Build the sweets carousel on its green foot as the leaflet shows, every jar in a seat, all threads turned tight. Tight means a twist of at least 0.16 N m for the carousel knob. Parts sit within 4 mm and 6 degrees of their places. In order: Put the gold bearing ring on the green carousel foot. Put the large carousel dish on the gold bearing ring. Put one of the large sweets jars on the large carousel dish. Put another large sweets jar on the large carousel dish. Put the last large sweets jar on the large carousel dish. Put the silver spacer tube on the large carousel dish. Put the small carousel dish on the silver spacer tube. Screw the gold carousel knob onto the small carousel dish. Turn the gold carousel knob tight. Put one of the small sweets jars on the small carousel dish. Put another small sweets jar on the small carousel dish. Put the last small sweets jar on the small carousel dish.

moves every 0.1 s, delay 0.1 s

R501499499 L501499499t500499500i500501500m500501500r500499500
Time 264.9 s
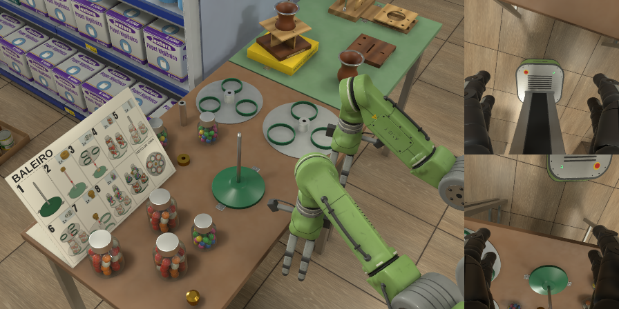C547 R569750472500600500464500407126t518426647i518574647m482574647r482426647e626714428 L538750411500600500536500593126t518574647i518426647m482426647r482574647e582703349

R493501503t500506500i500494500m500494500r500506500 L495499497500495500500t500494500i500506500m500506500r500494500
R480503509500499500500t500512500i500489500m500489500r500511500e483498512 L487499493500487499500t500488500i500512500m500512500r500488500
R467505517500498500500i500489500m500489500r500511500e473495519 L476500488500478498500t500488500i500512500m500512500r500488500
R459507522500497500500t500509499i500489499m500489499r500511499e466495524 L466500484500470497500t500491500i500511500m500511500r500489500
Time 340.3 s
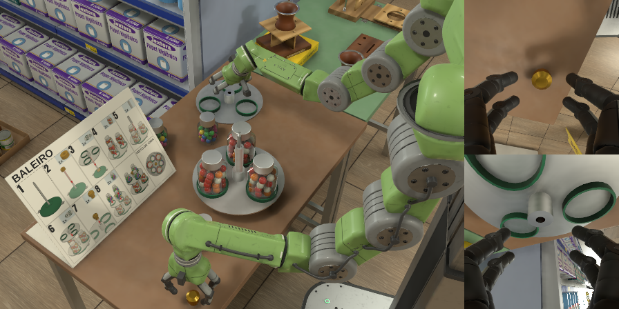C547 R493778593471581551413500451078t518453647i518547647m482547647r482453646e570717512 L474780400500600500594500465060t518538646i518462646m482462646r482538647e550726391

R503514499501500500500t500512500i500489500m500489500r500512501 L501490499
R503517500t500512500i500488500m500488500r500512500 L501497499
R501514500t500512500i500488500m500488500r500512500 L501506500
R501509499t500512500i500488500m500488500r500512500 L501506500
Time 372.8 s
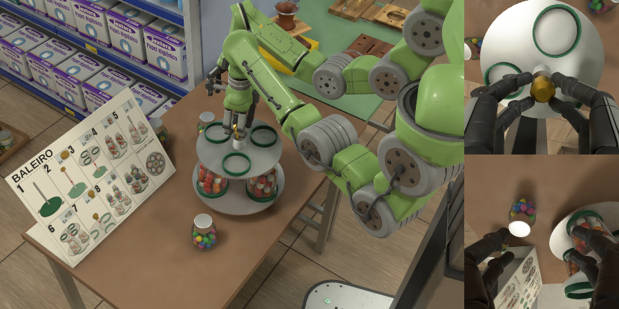C547 R493752544480594474578500437079t519452646i518548647m482547646r482453647e566708514 L503733492500600500524500597022t519519646i518481646m482483645r482518645e547684429

L501499499500443500500t499502501i500498501m500496502r500502502
L501499498500443500500m500497501r500502501
L501499498500442500500
L501499499500442500500r500501500
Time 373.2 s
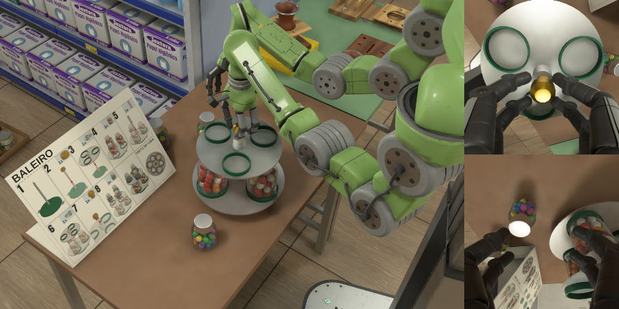C547 R493752544480594474578500437079t519452646i518548647m482547646r482453647e566708514 L503733492500600500443500582026t518521646i518479647m482479646r482521646e546689430

L501499499500443500500
L501500499500442500500
L501500499500442500500e498503503
L501499499500442500500e499497502
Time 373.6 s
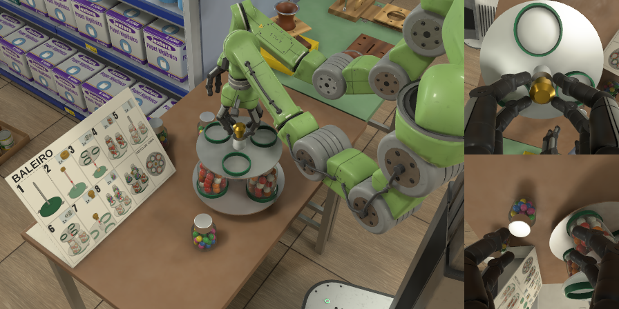C547 R493752544480594474578500437079t519452646i518548647m482547646r482453647e566708514 L503733492500600500401500510026t518521647i518479647m482479646r482521646e545693431

L501499498500442500500
Re499500501 L501499498500442500500e498499501
L500499498500443500500e499497502
L500499498500442500500e499499502
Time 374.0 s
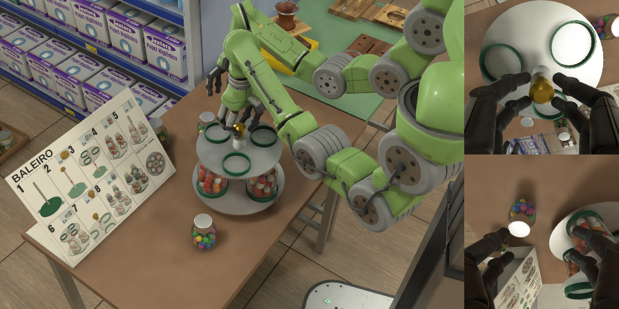C547 R493752544480594474578500437079t519452646i518548647m482547646r482453647e566707513 L503733492500600500427499432026t518521647i518479647m482479646r482521646e545693431

L501500498500442500500e499502502
L501499499500442500500e499501502
L501499499501443500500e499499501
L501499498501442500500e499499501
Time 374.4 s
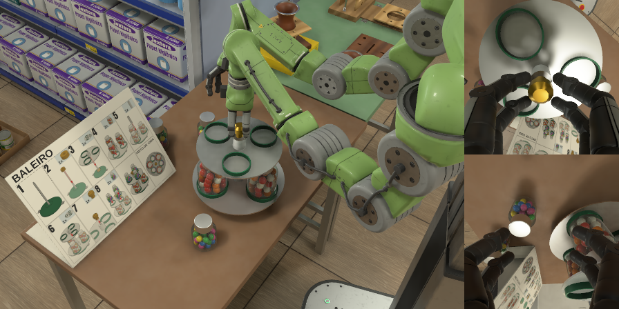C547 R493752544480594474578500437079t519452646i518548647m482547646r482453647e566708514 L503733492500600499503499400026t518521647i518479647m482479646r482521646e545693432

L501500498500442500500e499500501
L501500498500442500500e499501502
L501499498500442501500
L501499498500446501500
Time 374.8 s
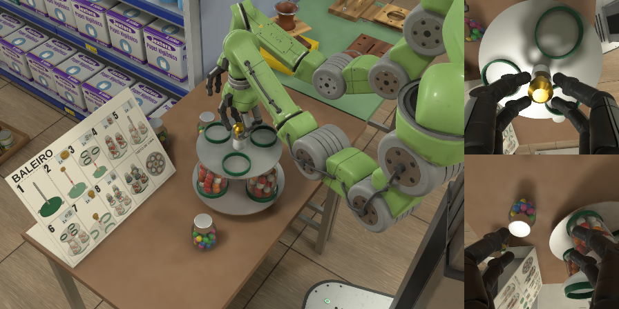C547 R493752544480594474578500437079t519452646i518548647m482547646r482453647e566708514 L503733492500600500578500437026t518521647i518479647m482479646r482521646e545693432

L501499499501466500500
hold
hold
hold
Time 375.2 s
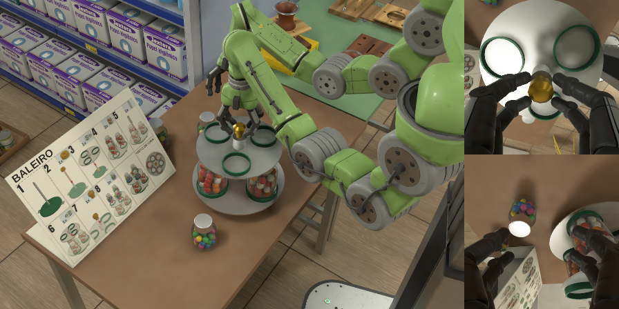C547 R493752544480594474578500437079t519452646i518548647m482547646r482453647e566708514 L503733492500600500596500474026t518521647i518479647m482479646r482521646e545696432

Lt500495500i500505500m500504500r500496500
L501499499500501500500
L500499499500502500500t500495500i500505500m500504500
L500499498500506500500t500495500i500505500m500505500r500496500
L501499498500523500500i500505500r500496500
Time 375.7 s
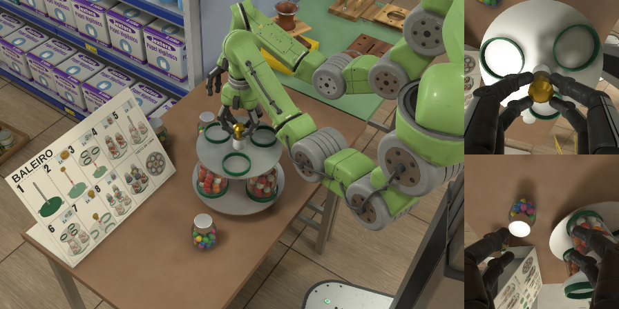C547 R493752544480594474578500437079t519452646i518548647m482547646r482453647e566708514 L503733492500600500596500472018t518517647i518483647m482482646r482518646e545696432

L501499498500542500500t501500500i500501500m500504500r500496500
Re499500501 L501499498500552500500t500498499i500505498m500502499r500498499e501488498
L501499498500553500500t500493497i500512495m500509496r500491496
L501499498500553500500t499487494i500519491m500515493r500485493
